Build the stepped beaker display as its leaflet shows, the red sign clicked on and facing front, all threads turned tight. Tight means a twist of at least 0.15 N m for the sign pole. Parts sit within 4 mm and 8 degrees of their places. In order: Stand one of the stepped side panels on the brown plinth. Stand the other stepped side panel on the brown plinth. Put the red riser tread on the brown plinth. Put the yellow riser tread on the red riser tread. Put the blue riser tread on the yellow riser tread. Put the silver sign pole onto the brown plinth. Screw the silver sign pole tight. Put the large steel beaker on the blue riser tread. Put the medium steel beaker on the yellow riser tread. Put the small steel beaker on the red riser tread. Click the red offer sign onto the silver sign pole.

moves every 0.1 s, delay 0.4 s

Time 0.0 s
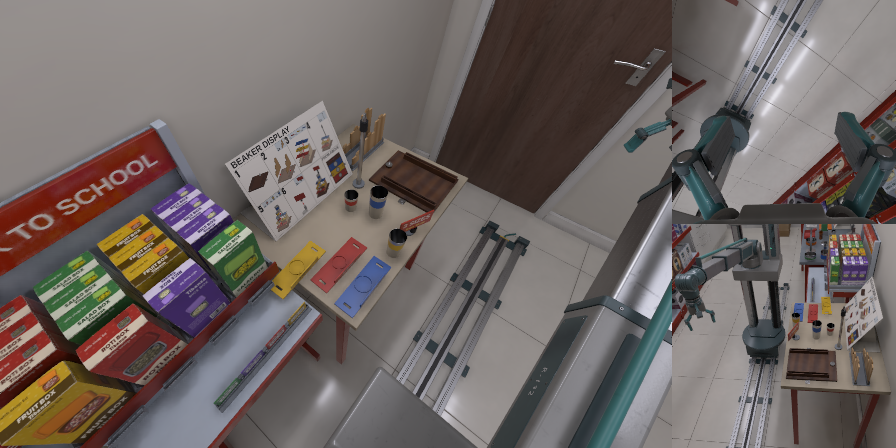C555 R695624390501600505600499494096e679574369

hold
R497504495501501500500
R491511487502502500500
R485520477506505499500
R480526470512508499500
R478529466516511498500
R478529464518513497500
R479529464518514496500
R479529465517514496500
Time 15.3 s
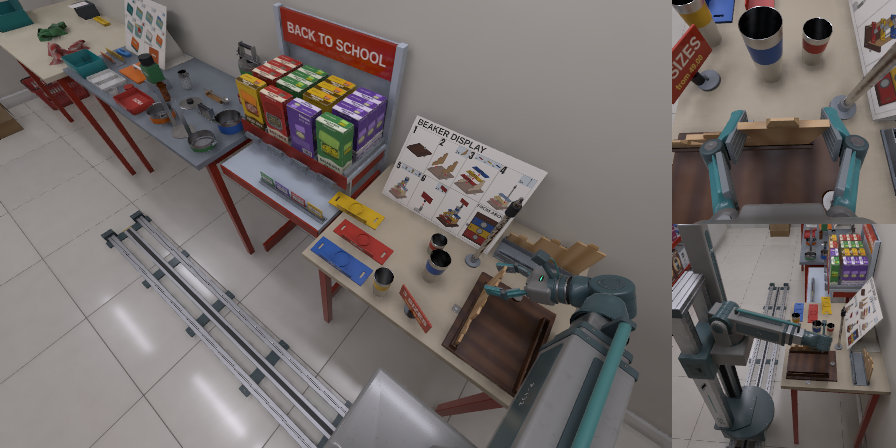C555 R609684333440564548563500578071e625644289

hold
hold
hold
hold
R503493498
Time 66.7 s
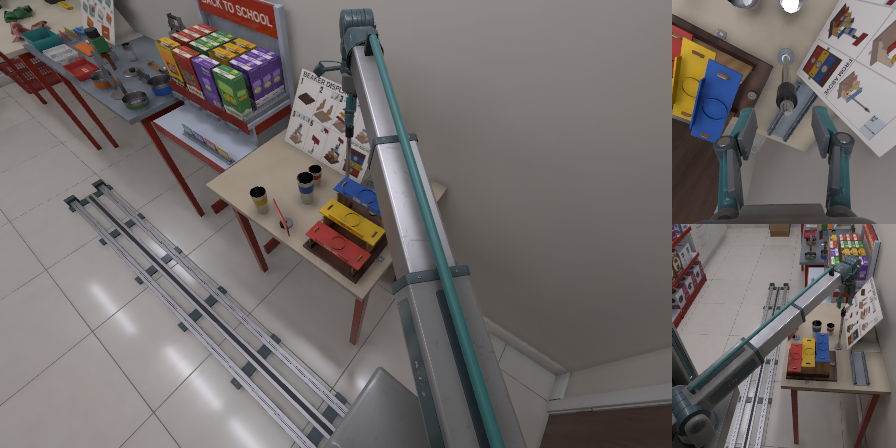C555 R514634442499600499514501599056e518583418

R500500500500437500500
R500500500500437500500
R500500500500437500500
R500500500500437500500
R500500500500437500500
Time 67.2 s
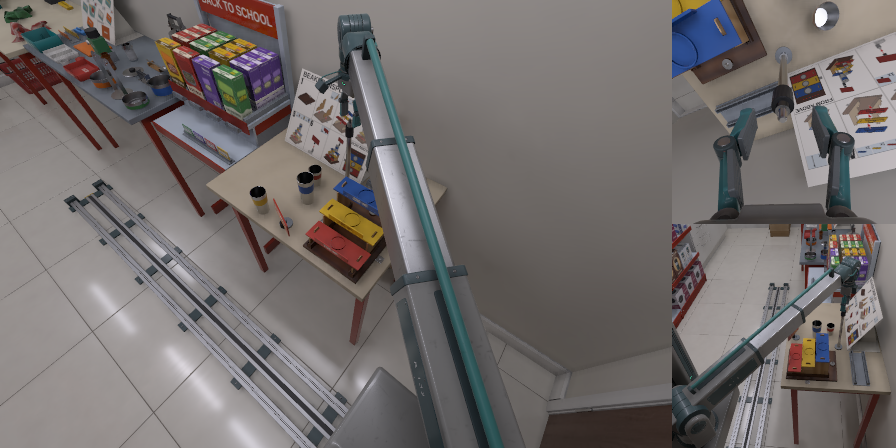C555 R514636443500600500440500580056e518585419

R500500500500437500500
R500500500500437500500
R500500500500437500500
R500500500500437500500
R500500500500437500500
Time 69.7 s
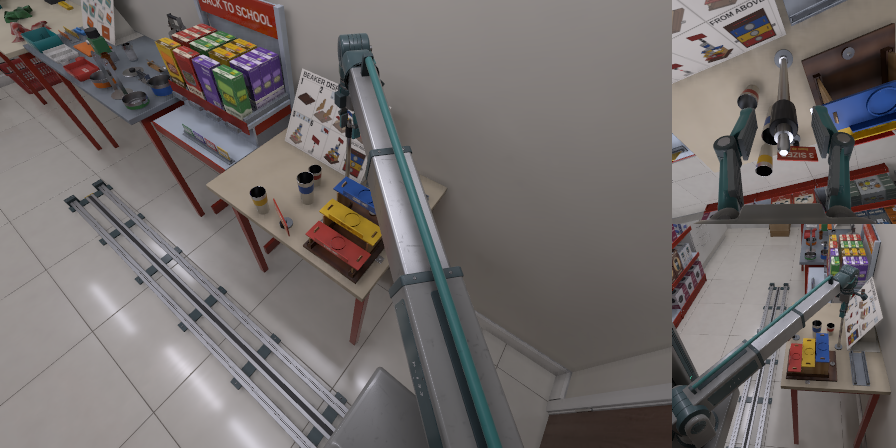C555 R514647442500600500553500415056e518594418

R500500500501500500460
R500500500500500500460
hold
R500500500500500500460
R500500500500500500463
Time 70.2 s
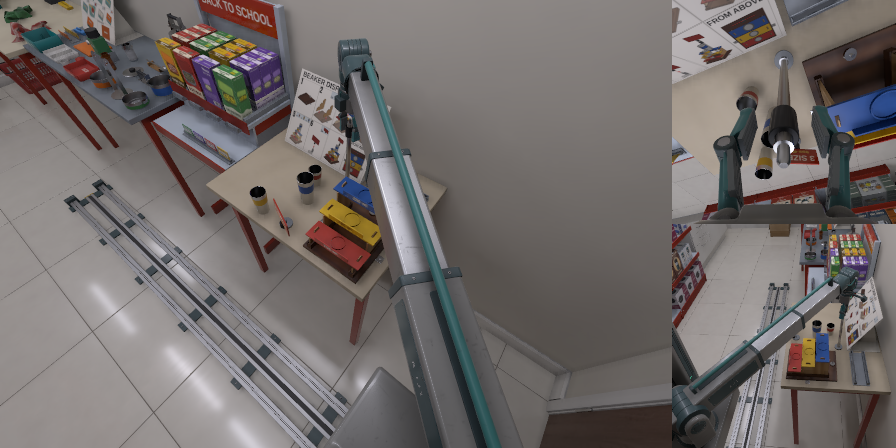C555 R514649442500600500553500415056e518596418

hold
hold
hold
hold
R500493500
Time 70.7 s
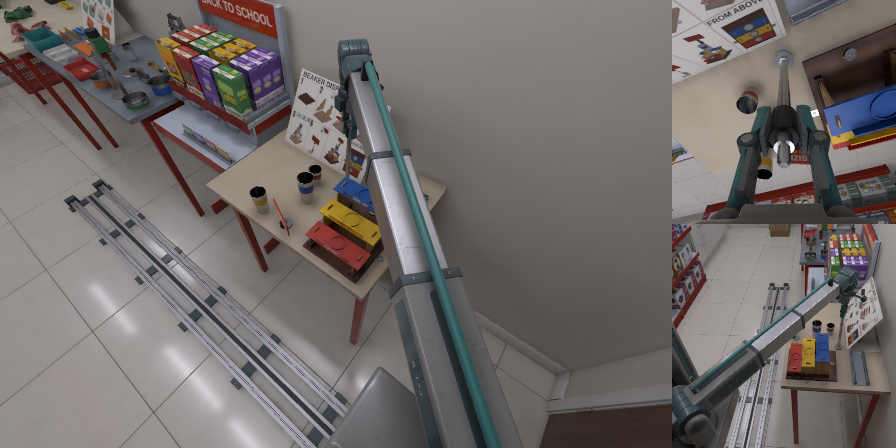C555 R514649442500600500553500415025e518596418

R500485500
R500477500
R501473498
R507469491500496500500
R515467481500491500500
R525470469500485500500
R531479459500482500500
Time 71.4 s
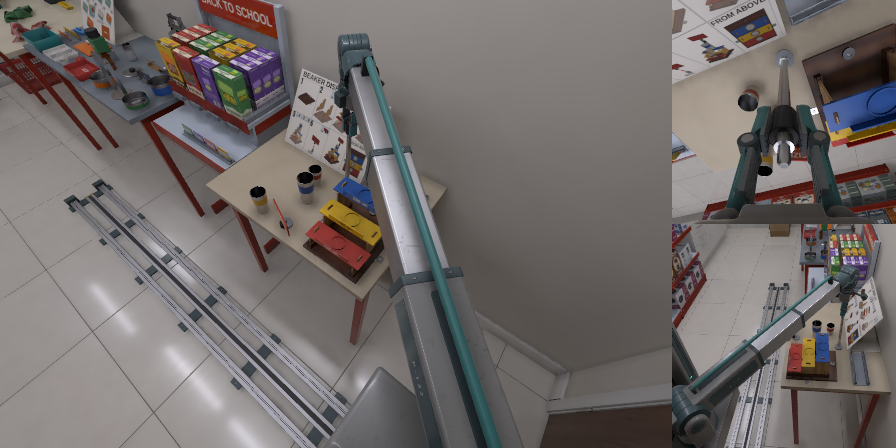C555 R514645442500600500553500415025e518592418

R534492454500480500500
R535504452500480500500
R532514455500485500500
R528519459
R522520468499497500500
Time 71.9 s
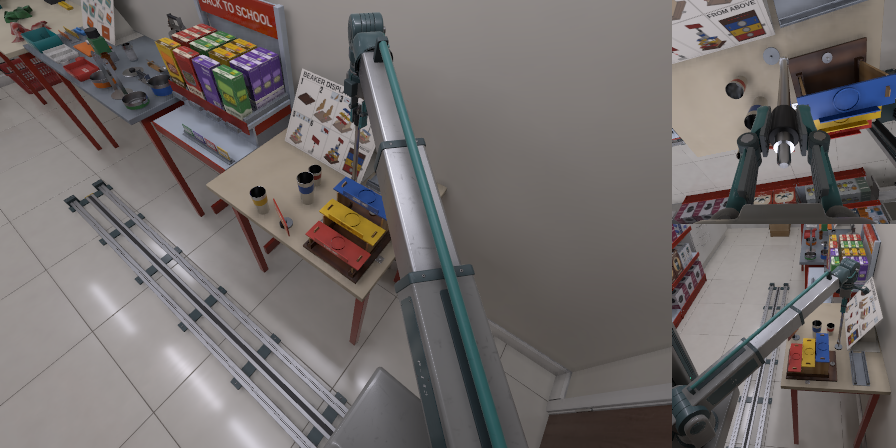C555 R521632433500600500565500424025e524581409

R516517476
R509511487
R504505494500500499500
hold
hold
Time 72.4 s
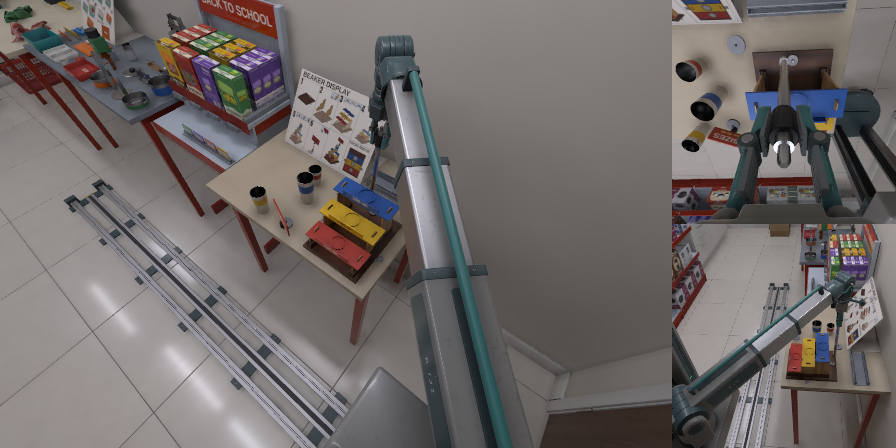C555 R534637414499600501578501438025e537586389

hold
R499501500
R498503500
hold
hold
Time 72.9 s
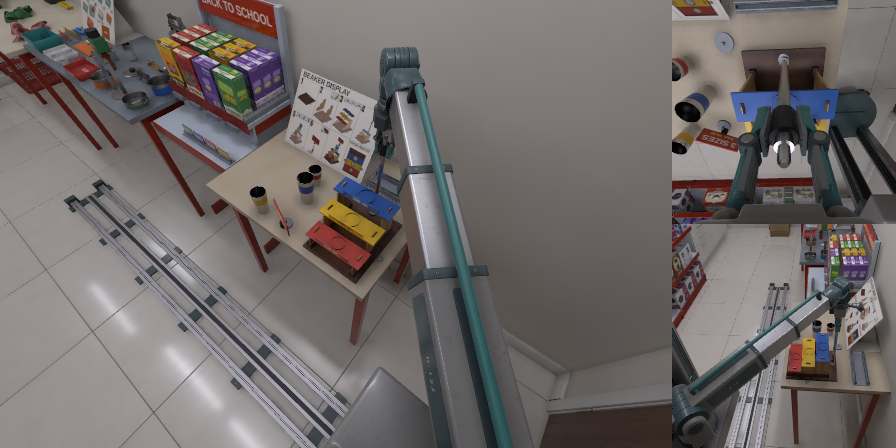C555 R537640410500600500579500438025e538589386

hold
R500501499
R500503499
R500504499
R500504500
R500503500
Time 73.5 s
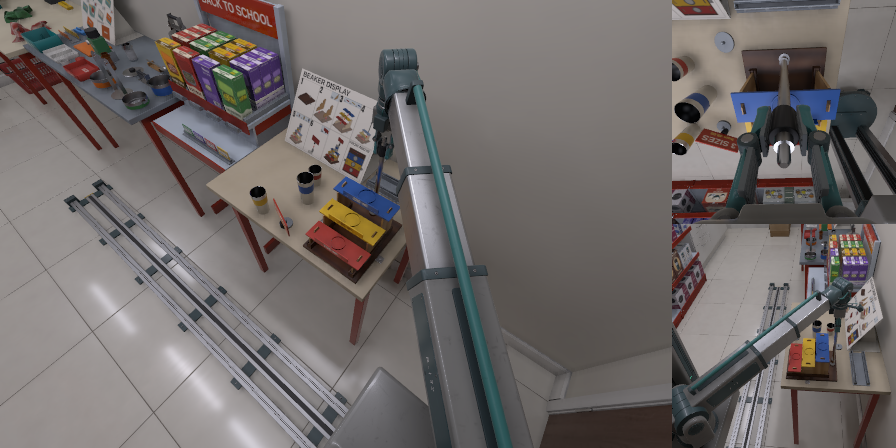C555 R536641410500600500579500438025e538590386

R500503500
hold
hold
hold
R501502500
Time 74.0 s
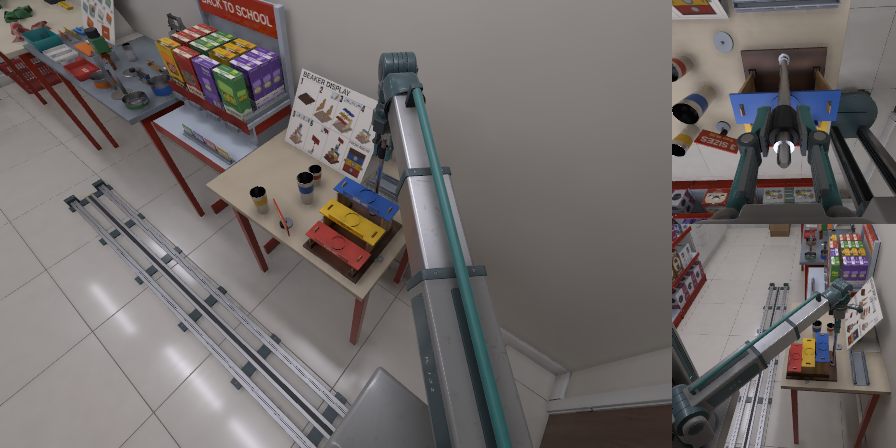C555 R536643410500600500579500438025e538591386

R501504501
R501505501
R501505501500504500500
R501503500500523500500
R501502500500545500500
R500502500500560500500
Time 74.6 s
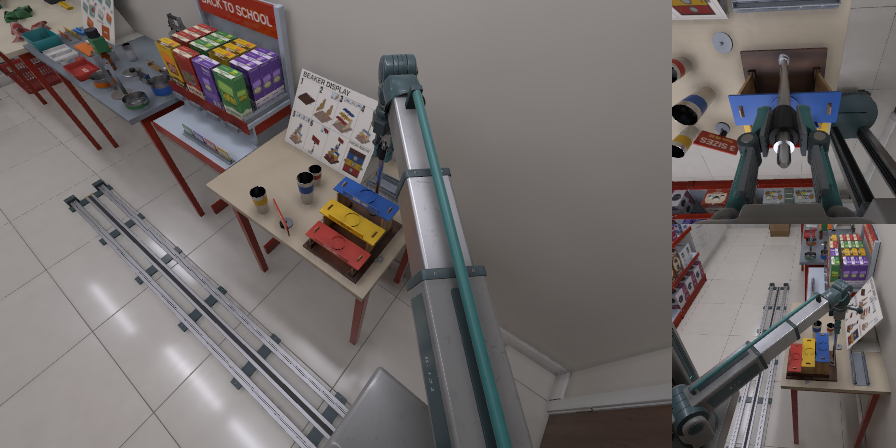C555 R536644410500600500579500438025e538592386

R500502500500566500500
R500502500500568500500
R500502500500568500500
R500502500500568500500
R501502500500568500500
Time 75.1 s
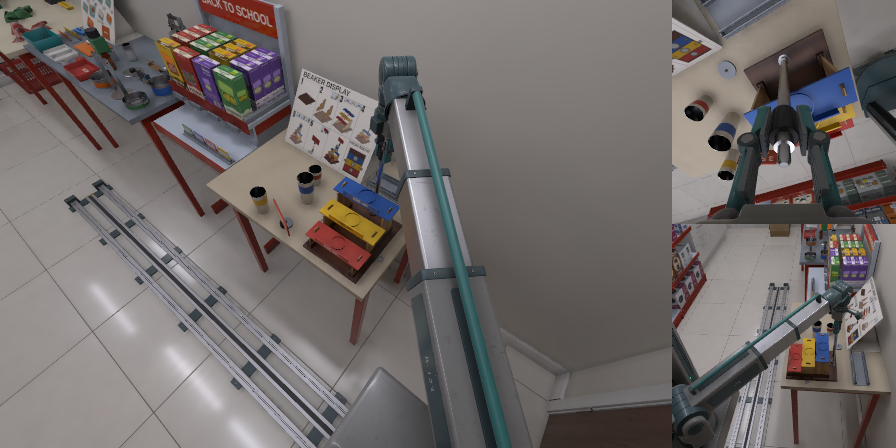C555 R536644411500600500537500407025e538593386

R501502500500568500500
R501502500500568500500
R500502500500568500500
R500502500500568500500
R500502500500568500500
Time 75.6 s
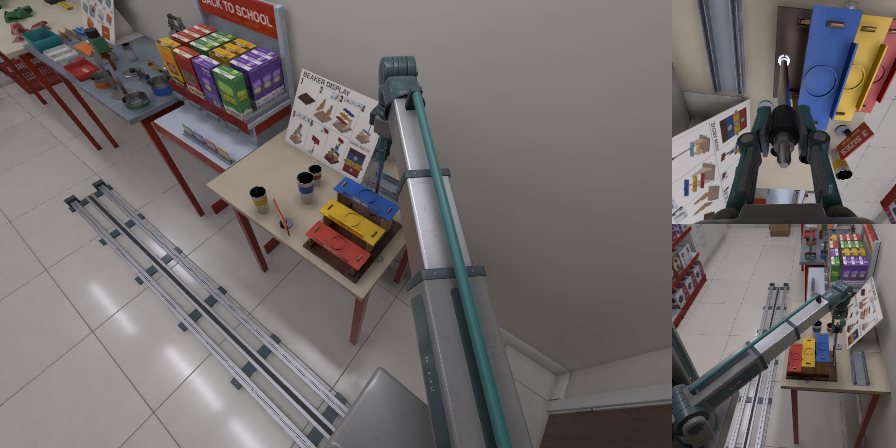C555 R536644411500600500440500420025e538593386

R501502500500568500500
R501502500500568500500
R501502500500568500500
R500501500500568500500
R500501500500568500500
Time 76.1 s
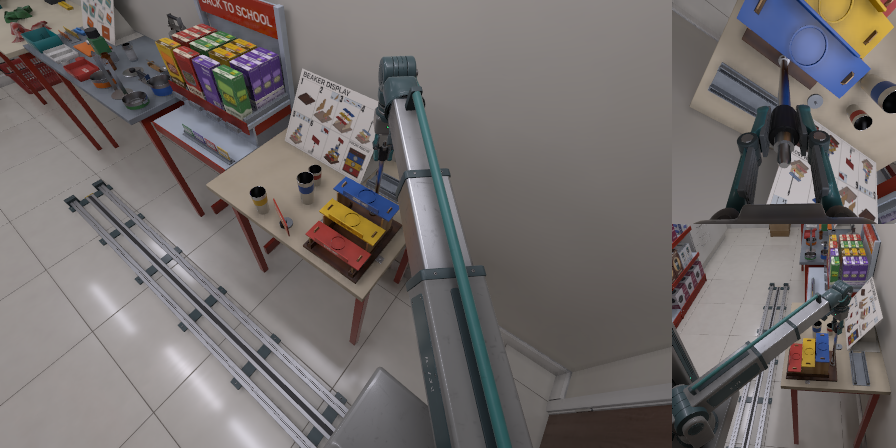C555 R536644411500600500400500509025e538593386

R500501500500568500500
R501501500500568500500
R501501500500568500500
R500501500500568500500
R500501500500568500500
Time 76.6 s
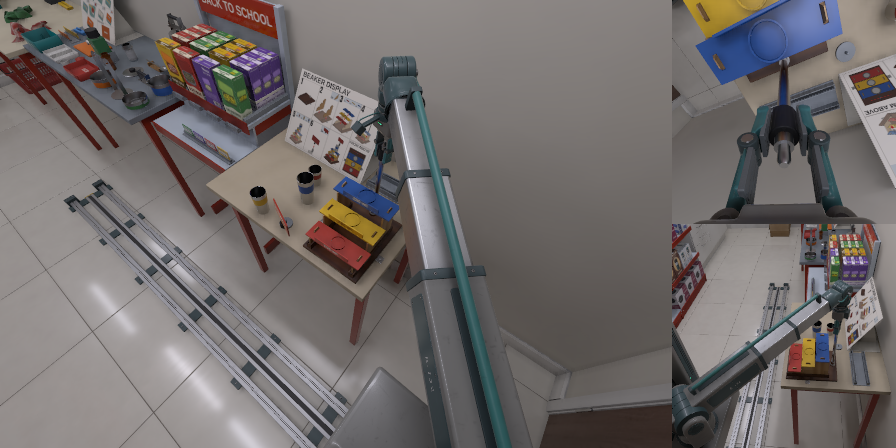C555 R536645411500600500456500590025e538593386

R500501500500567500500
R500501500500567500500
R500501500500564500500
R501501500500545500500
R501501500500523500500
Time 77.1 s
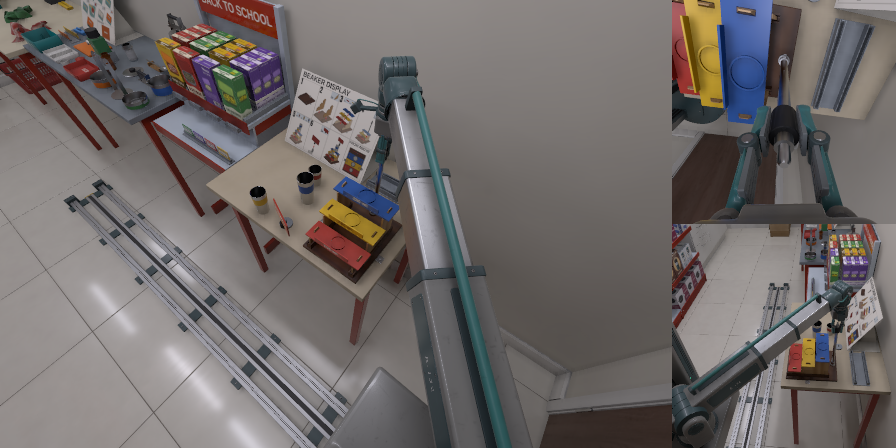C555 R536645410500600500555500584025e538593386

hold
hold
R500501500
R500501500500498500513
R500501500500491500500
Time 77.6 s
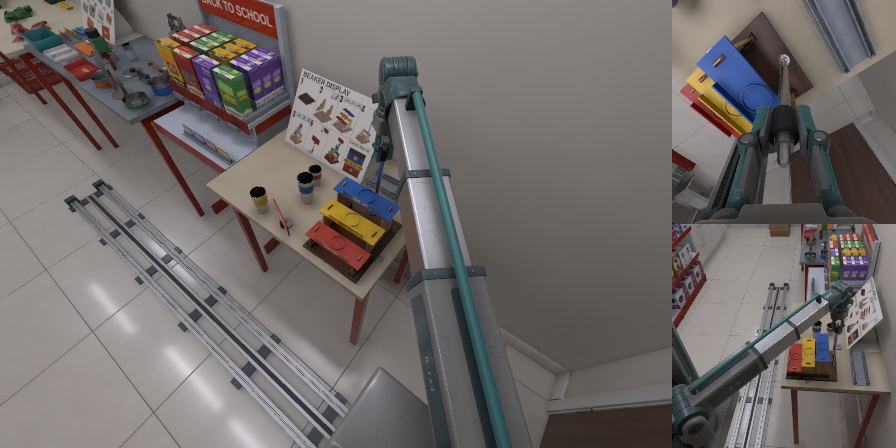C555 R536645410500600500596500529025e538593386

R500501500500480500500
R500500500500462500500
R500500500500446500500
R500500500500436500500
R500500500500432500500
R500500500500432500500
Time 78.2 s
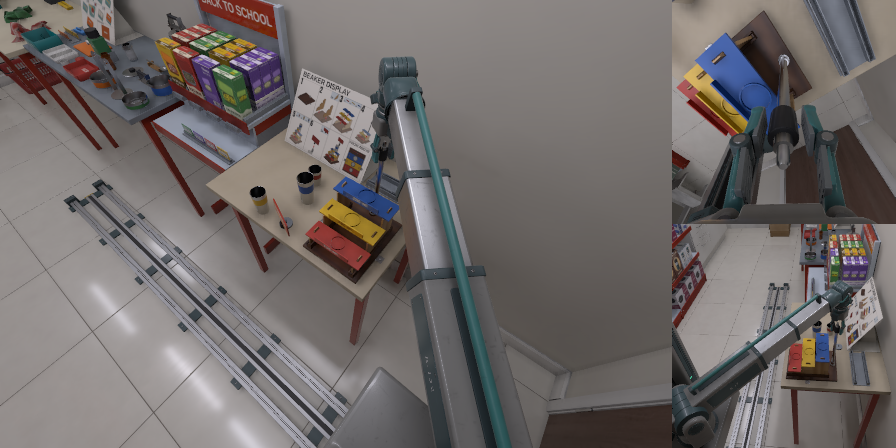C555 R536645410500600500593500537038e538593386

R500500500500431500500
R500500500500431500500
R500500500500431500500
R500500500500432500500
R500500500500432500500
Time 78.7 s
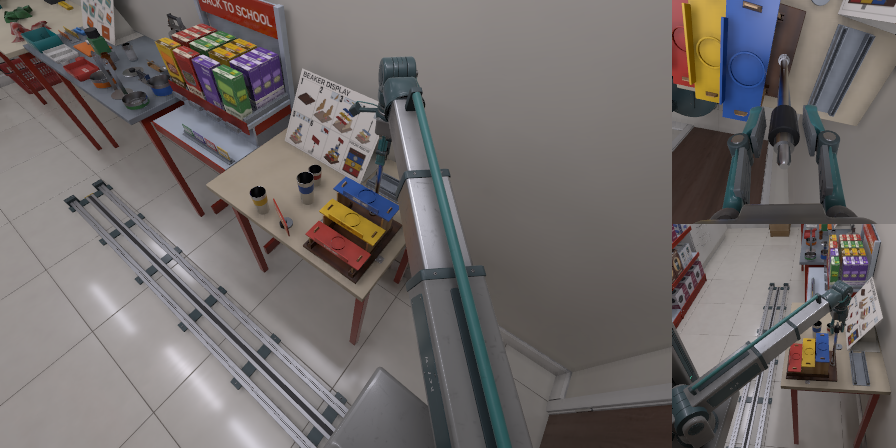C555 R536645410500600500527500596038e538593386

R500500500500431500500
R500500500500431500500
R500500500500431500500
R500500500500432500500
R500500500500432500500
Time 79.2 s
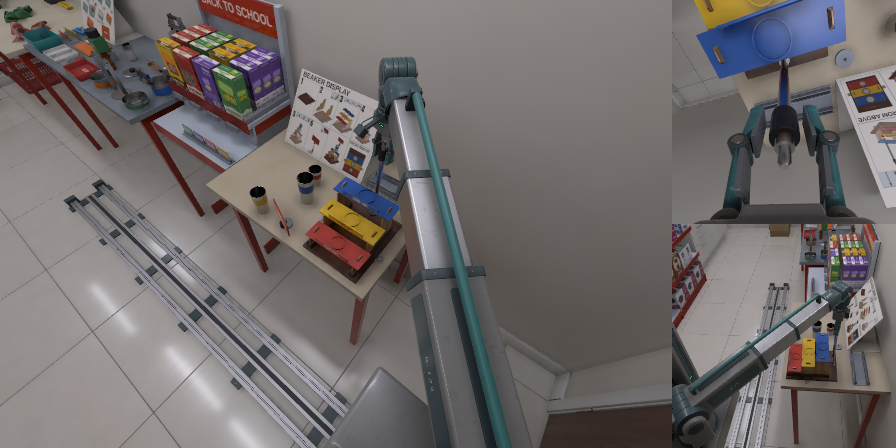C555 R536645410500600500431500572038e538593386

R500500500500431500500
R500500500500431500500
R500500500500431500500
R500500500500432500500
R500500500500431500500
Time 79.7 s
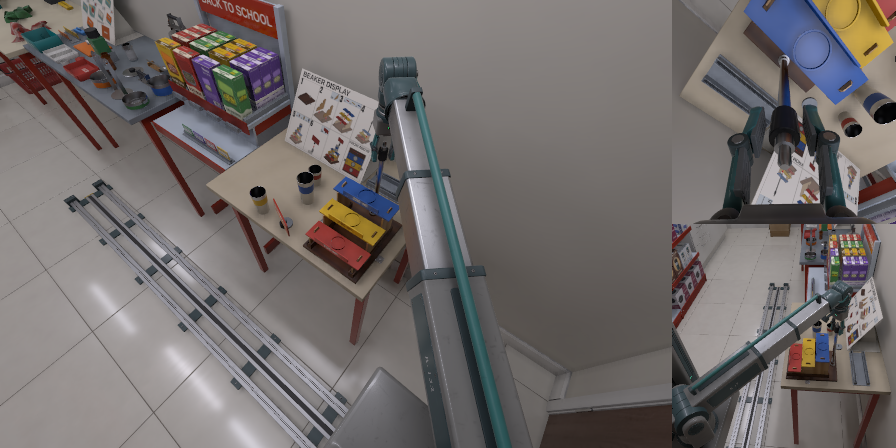C555 R536645410500600500403500476038e538593386

R500500500500431500500
R500500500500431500500
R500500500500432500500
R500500500501432500500
R500500500501431500500
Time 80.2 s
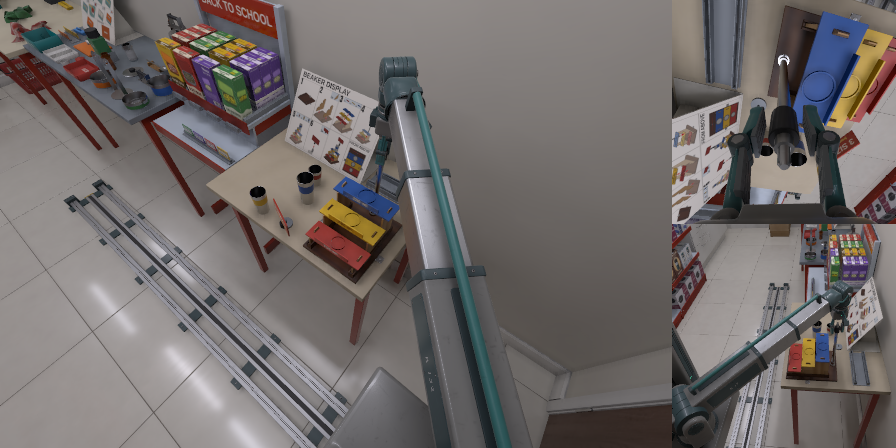C555 R536645410500600500472500404038e538593386

R500500500500434500462
R500500500500446500500
R500500500500465500500
R500500500500501500500
R500500500500535500500
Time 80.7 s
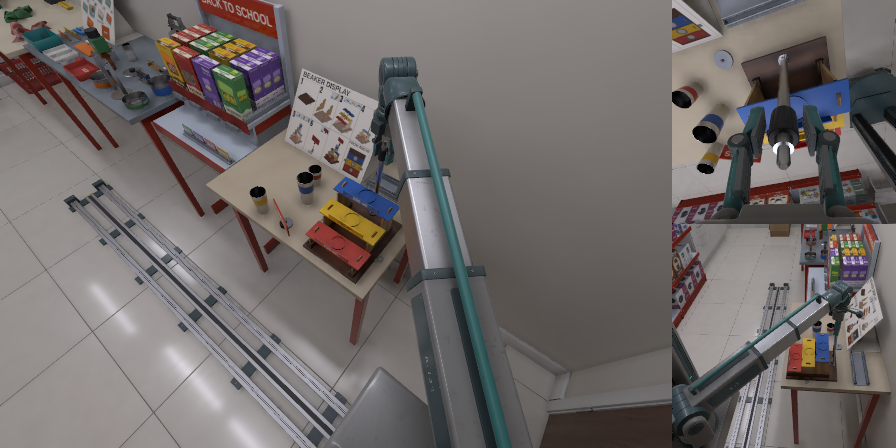C555 R536645410500600500569500427038e538593386

R500500500500558500500
R500500500500566500500
R500500500500567500500
R500500500500567500500
R500500500500567500500
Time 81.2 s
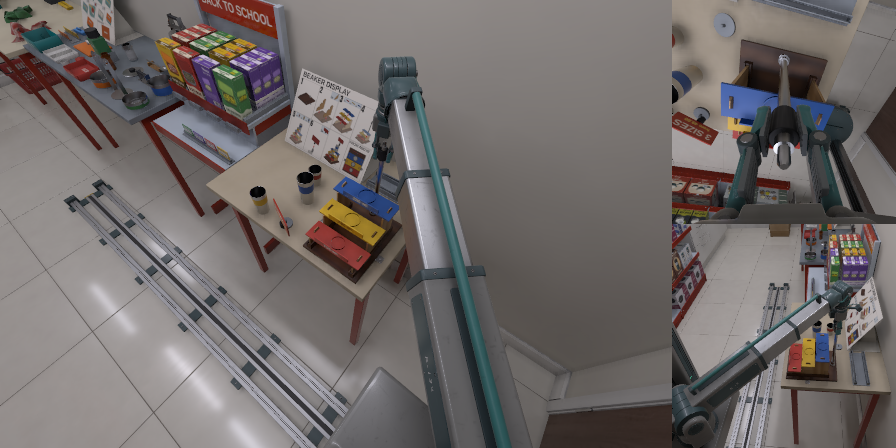C555 R536645410500600500588500453025e538593386

R500500500500568500500
R500500500500568500500
R500500500500568500500
R500500500500567500500
R500500500500567500500
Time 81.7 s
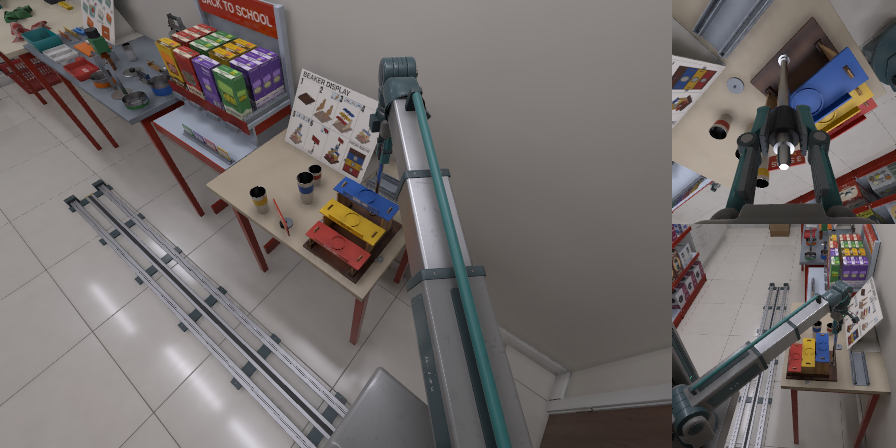C555 R536645410500600500508500400025e538593386

R500500500500567500500
R501500500500568500500
R501500500500568500500
R500500500500568500500
R500500500500567500500
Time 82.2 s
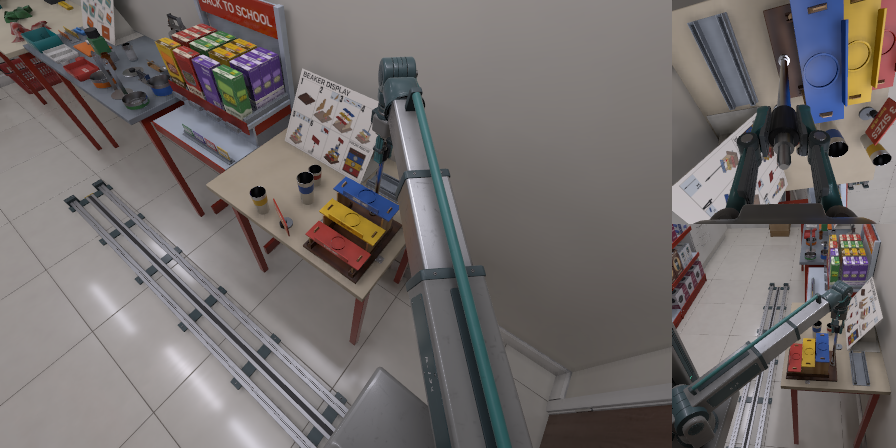C555 R536645410500600500419500442025e538593386

R500500500500567500500
R501500500500567500500
R501500500500568500500
R501500500500568500500
R500500500500568500500
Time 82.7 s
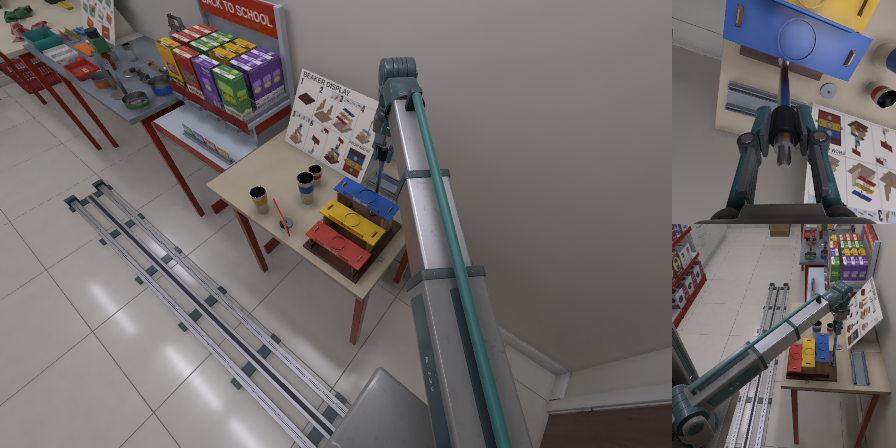C555 R536645410500600500408500539025e538593386

R500500500500567500500
R500500500500567500500
R501500500500567500500
R501500500500568500500
R501500500500568500500
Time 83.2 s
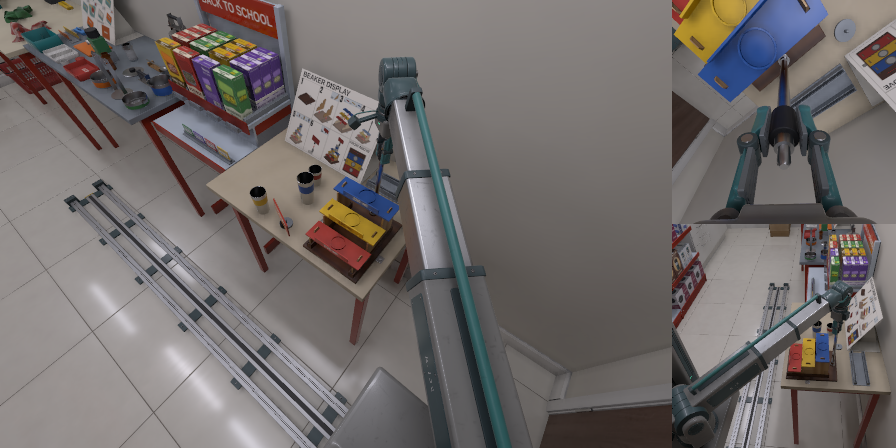C555 R536645410500600500486500599025e538593386

R500500500500564500500
R500500500500545500500
hold
R500500500500507500500
hold
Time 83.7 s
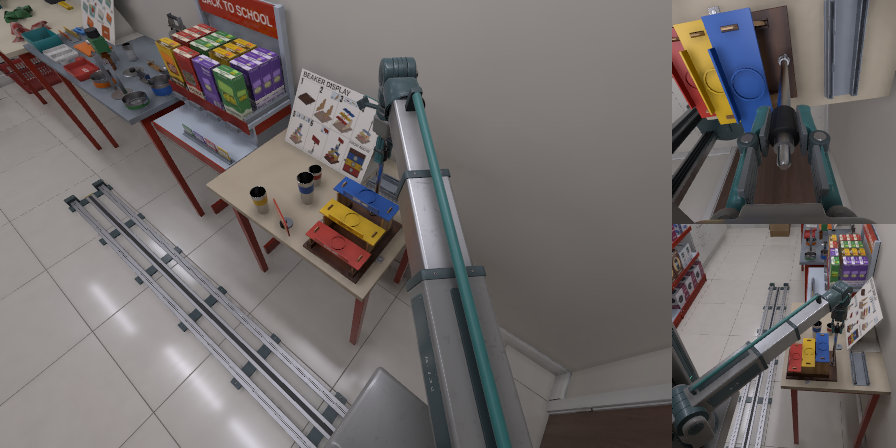C555 R536645410500600500577500563025e538593386

hold
R501500500500491500513
R501500500500480500500
R501500500500462500500
R500500500500446500500
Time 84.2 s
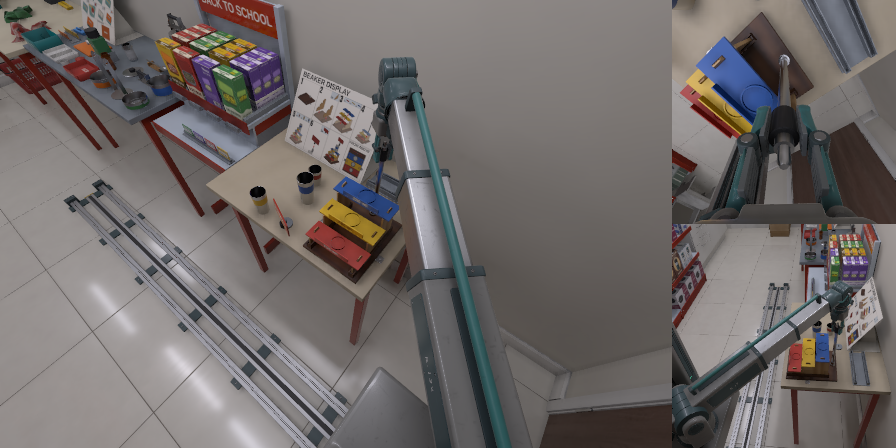C555 R536645410500600500596500528025e538594386

R500500500500436500500
R499500500500432500500
R500500500500432500500
R500500500500431500500
R500500500500431500500
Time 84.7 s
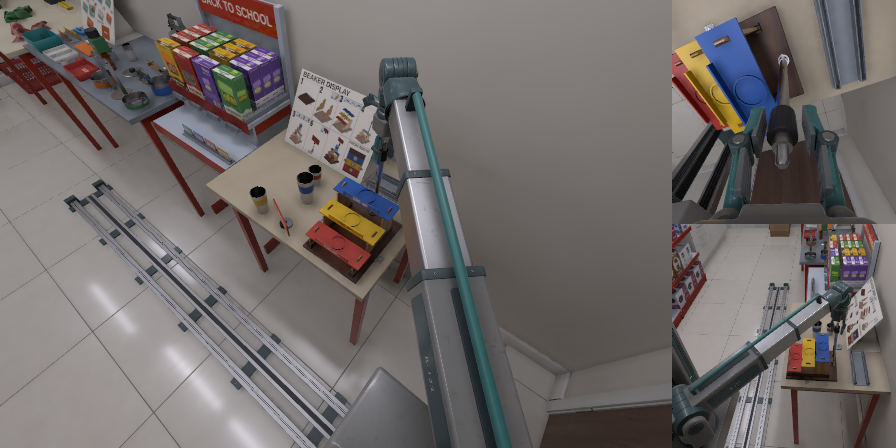C555 R537645410500600500578500563038e538594386

R500500500500431500500
R500500500500432500500
R500500500500432500500
R500500500500431500500
R500500500500431500500
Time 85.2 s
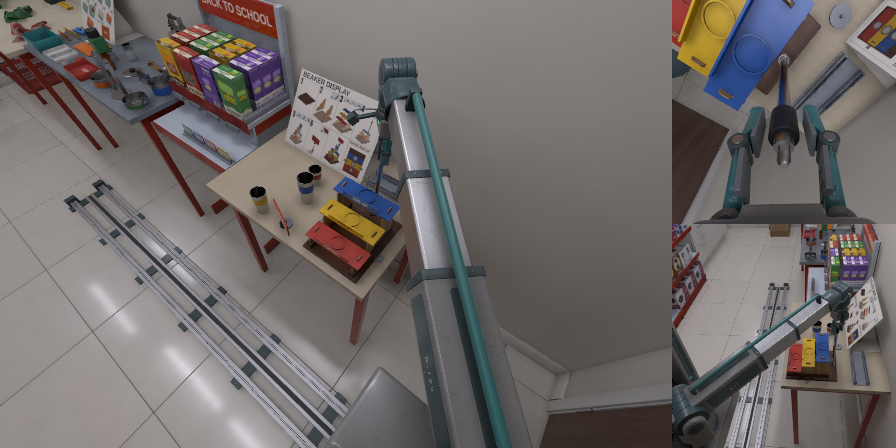C555 R536645410500600500486500599038e538594386

R500500500500431500500
R500500500500432500500
R500500500500432500500
R500500500500432500500
R500500500500431500500
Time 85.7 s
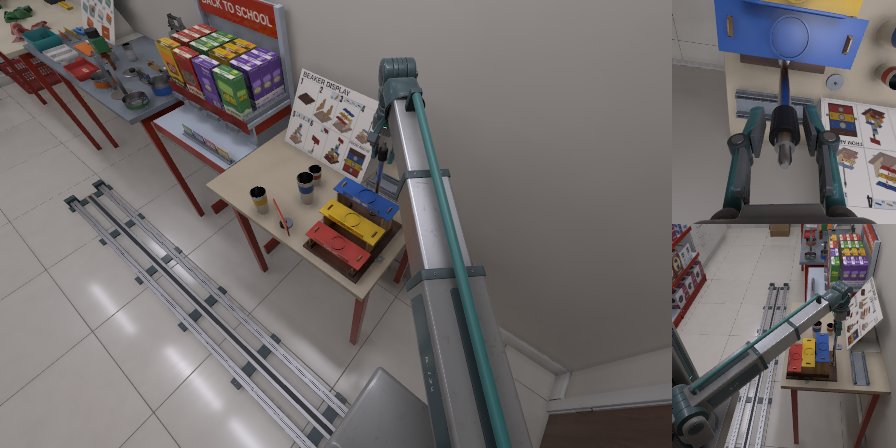C555 R536645410500600500407500537038e538594386

R500500500500431500500
R500500500500431500500
R500500500500431500500
R500500500500431500500
R500500500500432500500
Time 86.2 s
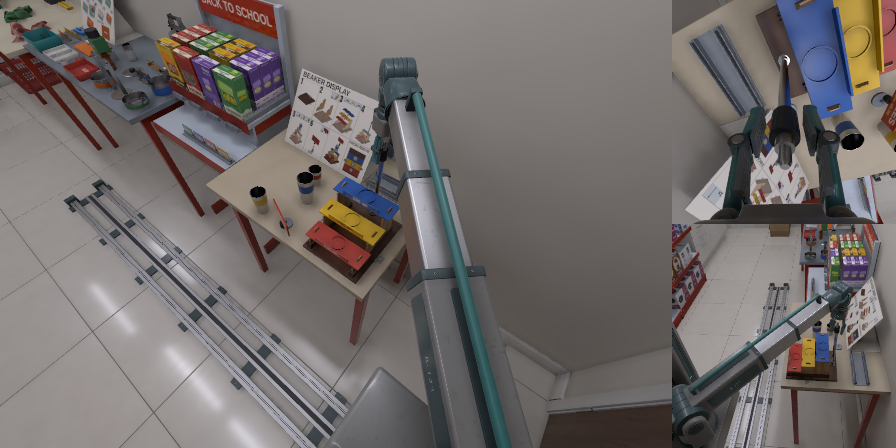C555 R536645410500600500421500439038e538594386

R500500500500432500500
R500500500501432500500
R500500500501431500500
R500500500500433500462
R500500500500446500500
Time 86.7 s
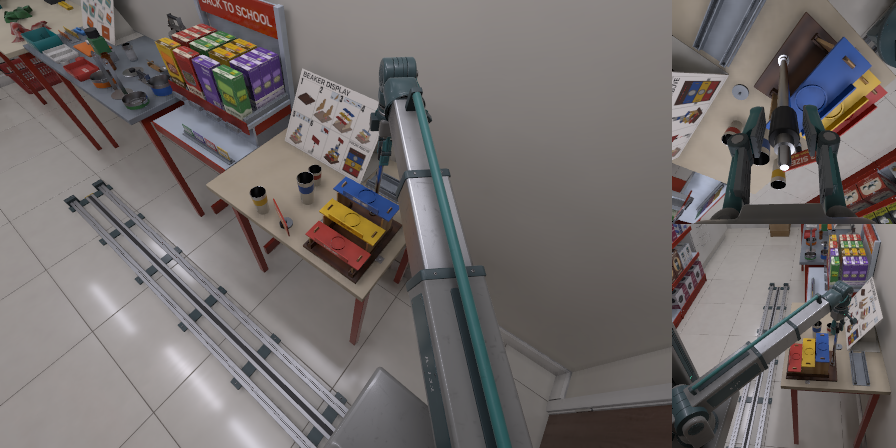C555 R536645410500600500513500401038e538594386

R500500500500465500500
R500500500500501500500
R500500500500535500500
R500500500500558500500
R500500500500566500500
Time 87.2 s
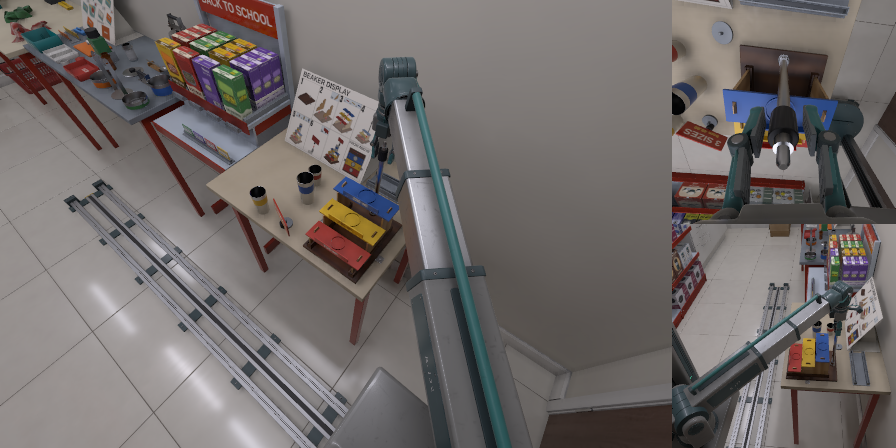C555 R536645411500600500590500457038e538594386

R500500500500567500500
R500500500500567500500
R500500500500568500500
R500500500500568500500
R500500500500568500500
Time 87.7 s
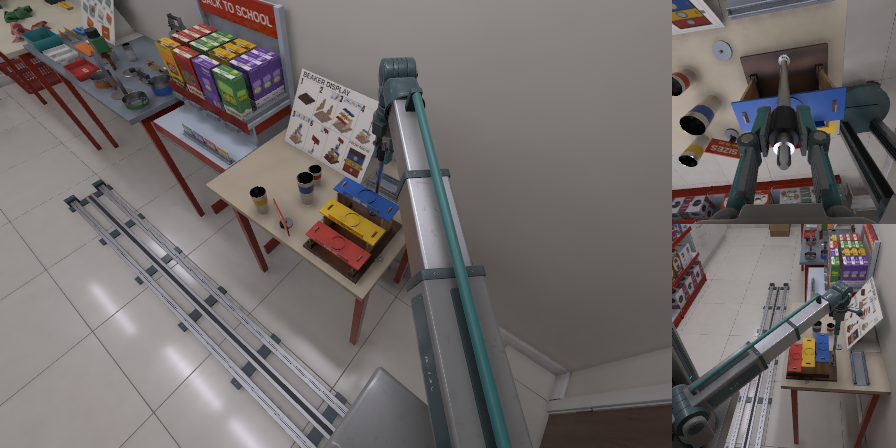C555 R536645410500600500564500423025e538594386

R500500500500567500500
R500500500500567500500
R500500500500567500500
R500500500500568500500
R500500500500568500500
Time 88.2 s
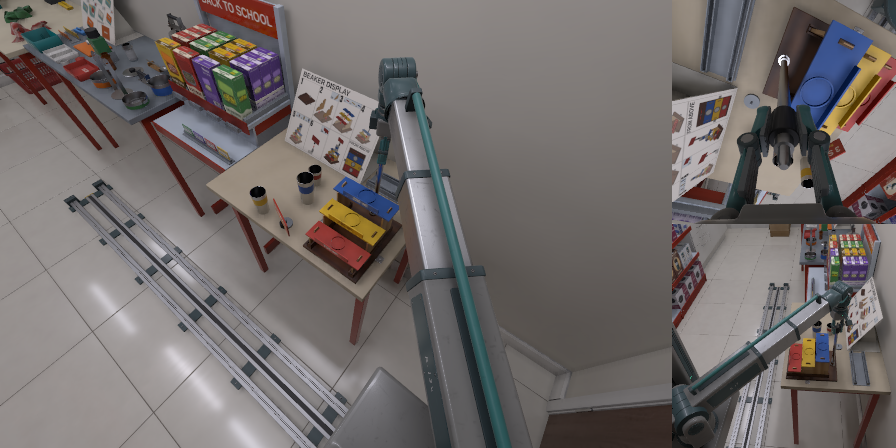C555 R536645410500600500467500406025e538594386

R500500500500568500500
R500500500500567500500
R501500500500567500500
R501500500500567500500
R501500500500568500500
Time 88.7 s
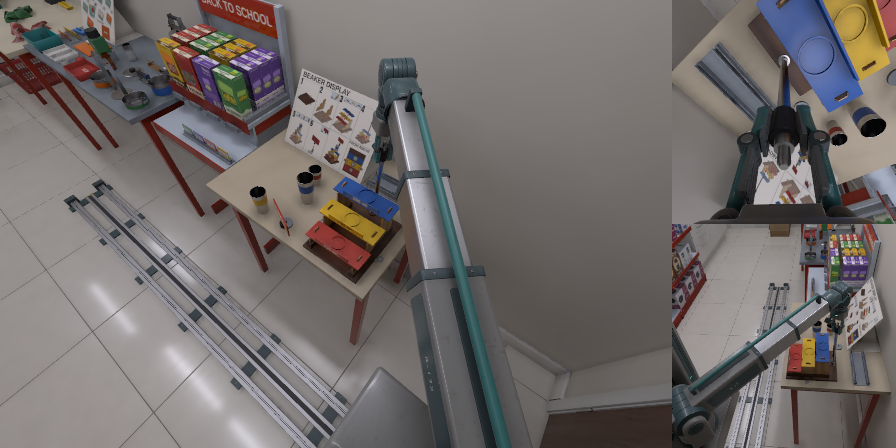C555 R536645410500600500402500479025e538594386

R500500500500568500500
R500500500500568500500
R501500500500567500500
R501500500500567500500
R501500500500568500500
